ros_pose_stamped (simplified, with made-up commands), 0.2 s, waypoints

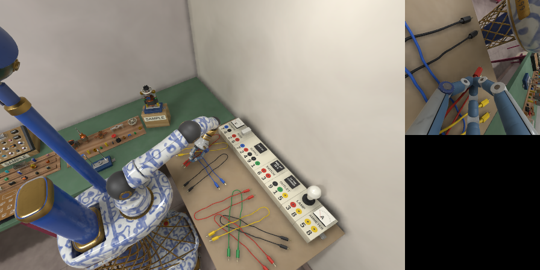R 403 154 50, -72 -17 -67, -52 77 38, 0, tips 0 -6 147, 4 4 147, -7 7 148. Base. Camera 232 -505 1052, 24 60 -76, 88 -47 -10
pose: {position: {x: 0.4032, y: 0.1542, z: 0.0496}, orientation: {x: 0.337, y: -0.849, z: -0.061, w: 0.402}}
gripper: {position: 0.0000}
thumb: {thumb_x: 0.0000, thumb_y: -0.0060, thumb_z: 0.1471}
index: {index_x: 0.0043, index_y: 0.0042, index_z: 0.1467}
middle: {middle_x: -0.0073, middle_y: 0.0065, middle_z: 0.1478}
base: {forward: 0.0000, left: 0.0000, turn_left: 0.000}

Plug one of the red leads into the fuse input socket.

pose: {position: {x: 0.4014, y: 0.1529, z: 0.0603}, orientation: {x: 0.337, y: -0.849, z: -0.062, w: 0.403}}
thumb: {thumb_x: 0.0000, thumb_y: 0.0000, thumb_z: 0.1445}
index: {index_x: -0.0008, index_y: -0.0004, index_z: 0.1436}
middle: {middle_x: -0.0002, middle_y: 0.0004, middle_z: 0.1447}
base: {forward: 0.0005, left: 0.0003, turn_left: -0.001}
